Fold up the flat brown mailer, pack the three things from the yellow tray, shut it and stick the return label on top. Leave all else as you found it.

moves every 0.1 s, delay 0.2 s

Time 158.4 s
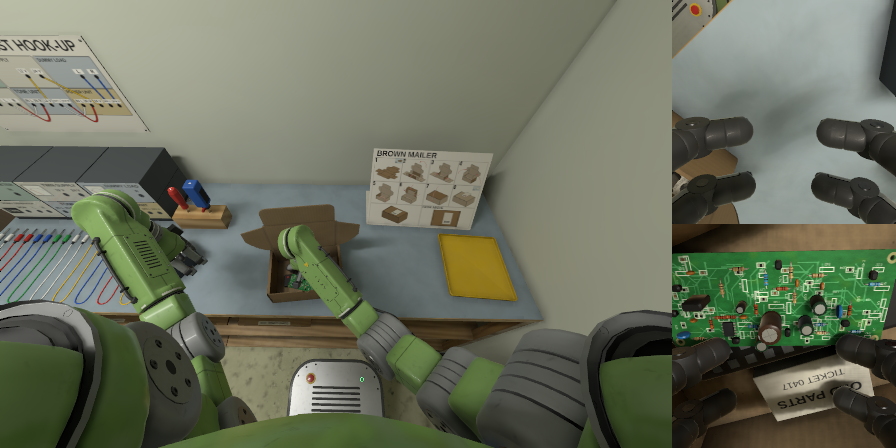C554 R478688329504599514402500522062t518461640i518539639m482539640r482461640e527637264 L398651321513599510423504564034t518525631i518475631m482475630r482525630e436613258

R500503502500493500500i500501501
R499503503500490500500t500501501
R498502504500488500500
R498502504500487500500
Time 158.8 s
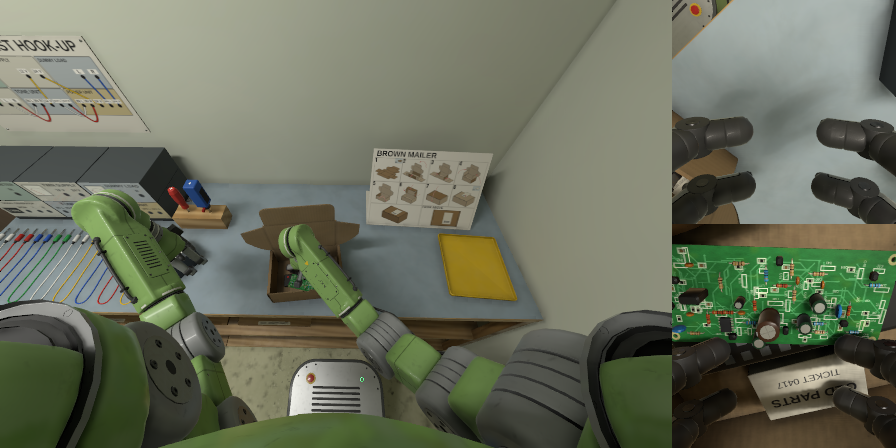C554 R477688330502599514401500516061t518461639i518538639m482539640r482461640e527637264 L398651321513599510423504564034t518525631i518475631m482475630r482525630e436613259

R498502504500487500500i500503501
R498502503500489499500t500499500i500504502
R499502502501491499500
R500502501501494500500i500505502
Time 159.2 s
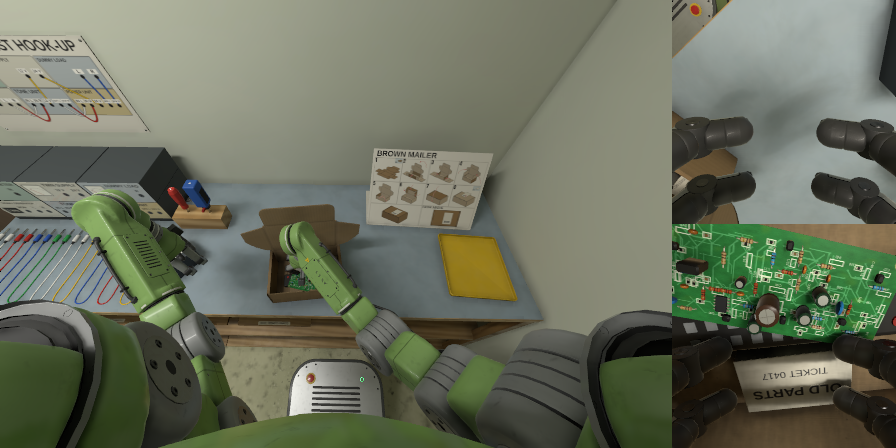C554 R475689332499599514400500498059t518462640i518537639m482539640r482461640e526636265 L398652321513599510423504564034t519525631i518475631m482475630r482525630e436613258

R501500500500496500500
R501494499i500506502
R501483499
R501469499i500501500
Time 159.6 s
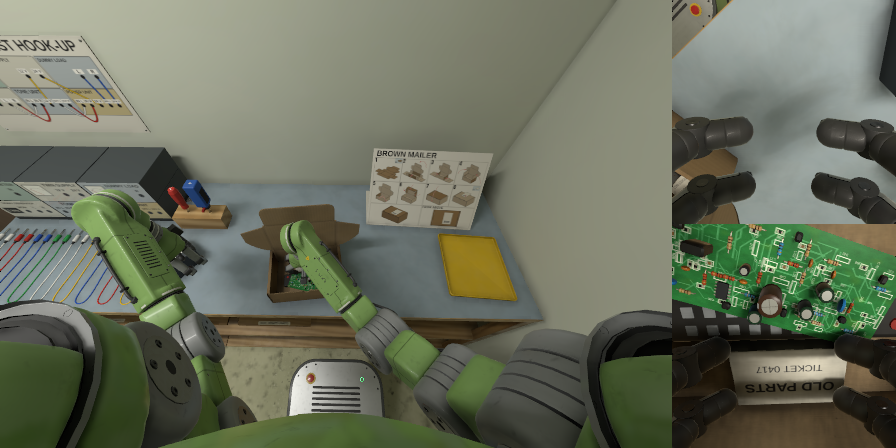C554 R475688333498599514400499490062t518461640i518539640m482539640r482461640e526636266 L398651321513599510423504564034t519525631i518475631m482475630r482525630e436613258

R502459499i500497499
R504456497
R510459494499493498500
R520466489498478496500
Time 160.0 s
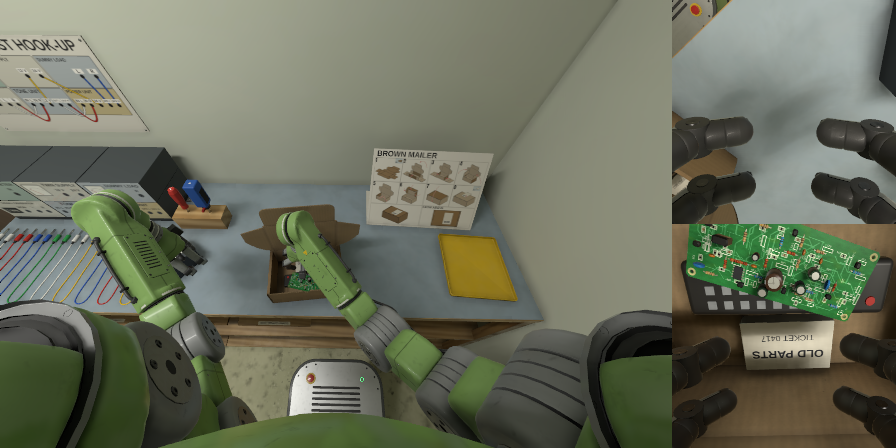C554 R475675333498599514400500490064t518461640i518541641m482539640r482461640e525634267 L398651321514599510423504564034t518525631i518475631m482475630r482525630e436613258

R529476484497465495500
R536485481496458494500
R540491482496455494500
R543494486496454495500
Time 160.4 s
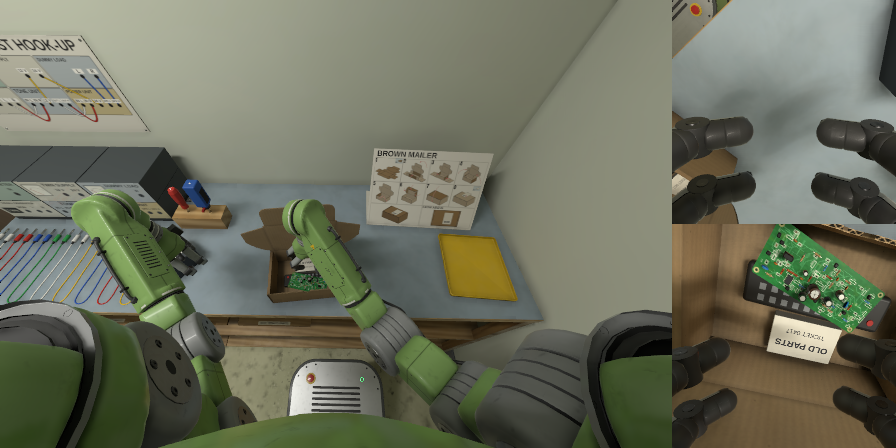C554 R484663328498599512410503457063t518461640i518539640m482539640r482461640e528629265 L398652321514599510423504564034t518525631i518475631m482475630r482525630e436613258

R543495492496455496500
R544495498496455496500
R545495501496454497500
R545495503496454497500
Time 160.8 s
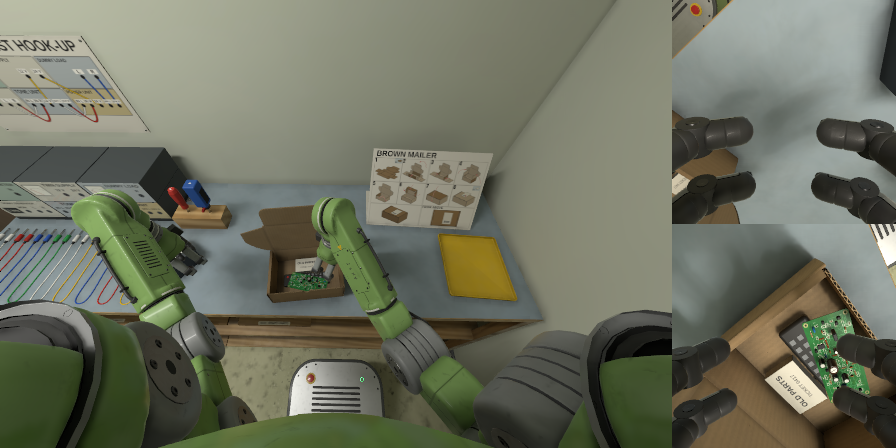C554 R500660323498600506453505412063t518461640i518539640m482539640r482461640e537625258 L397651321514599510423504564034t518525631i518475631m482475630r482525630e436613258

R537496502497463498500
R520498501498480499500
hold
hold
